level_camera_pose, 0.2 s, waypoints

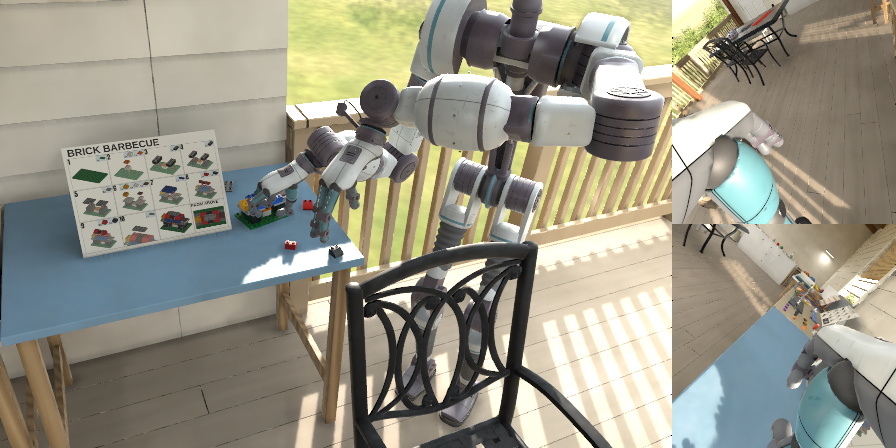R -130 895 1360, -28 96 1, -86 -24 -45, 26, tips 25 26 134, 25 90 135, 9 55 93. L 47 676 1040, 0 100 0, 54 0 84, 119, tips 21 14 152, 30 -130 154, 6 -130 154. Base. Camera 1803, 4 56 83, 100 -7 0
R467724590472596501414476455026t500500500i500500500m500500500 L512669510500600500554500584119t500500500i500500500m500500500 B500500500

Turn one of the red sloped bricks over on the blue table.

R481741599467594503406467504025t500501500m500500499
